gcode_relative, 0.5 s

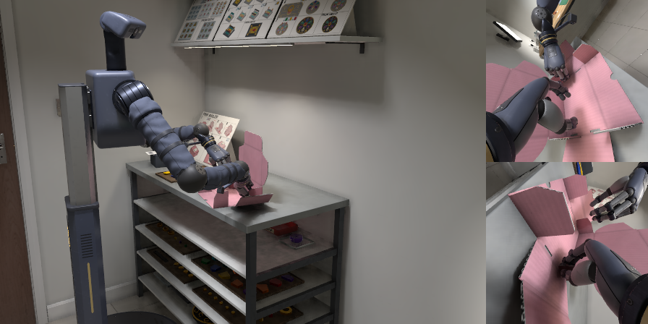R 533 -122 871, 56 6 -83, -1 100 6, 0, tips 14 41 124, 23 53 125, 6 53 124, -10 43 56, -22 42 51. L 479 50 939, 28 -3 -96, -15 99 -7, 47, tips 15 -18 124, 23 -79 125, 6 -80 125, -10 -40 66, -21 -39 59. Base. Camera -213 -1735 1457, 39 89 -23, 91 -41 0

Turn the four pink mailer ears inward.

T2 G91 G1 X-49.9 Y49.7 Z17.8 A1.3 B-9.6 C-2.3 S38.7
T2 M100 (thumb) -0.2 -4.4 -0.3
T2 M100 (index) 0.5 3.0 0.0
T2 M100 (middle) 0.0 4.7 -0.1
